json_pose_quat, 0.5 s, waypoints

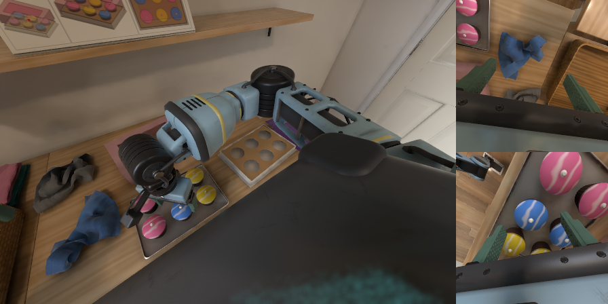R 359 -20 90, 1 0 -100, 71 70 0, 88. L 422 270 256, 0 0 -100, -1 100 0, 110. Base. Head -35 50. Camera 144 -44 511, 53 -37 -77, -57 -82 0
{"right": {"position": [0.359, -0.020, 0.090], "rotation": [0.002, 0.384, 0.923, 0.001], "gripper": 0.088}, "left": {"position": [0.422, 0.270, 0.256], "rotation": [0.001, 0.005, -1.000, 0.002], "gripper": 0.110}, "base": [0.000, 0.000, 0.000], "head": [-0.611, 0.873]}

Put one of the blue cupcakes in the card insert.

{"right": {"position": [0.359, -0.023, 0.042], "rotation": [0.002, 0.384, 0.923, 0.002]}}
